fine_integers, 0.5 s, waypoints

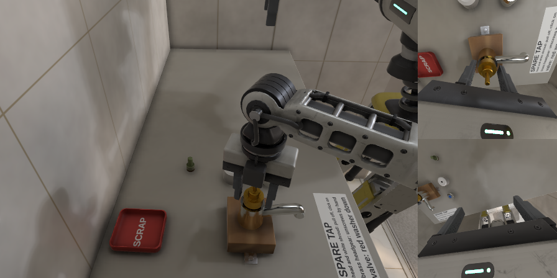R 402 2 322, 0 0 -100, 0 -100 0, 110. L 419 386 107, 0 0 -100, -97 25 0, 48. Base. Camera 463 725 526, 9 -76 -64, -99 -12 0
40203,161,32225,31416,-25,6,11000,41919,38571,10660,19215,-24784,27,4782,0,0,0

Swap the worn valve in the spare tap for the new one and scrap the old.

40204,158,32228,31416,-24,7,11000,41847,38613,10652,16477,-26684,29,2182,0,-1,0
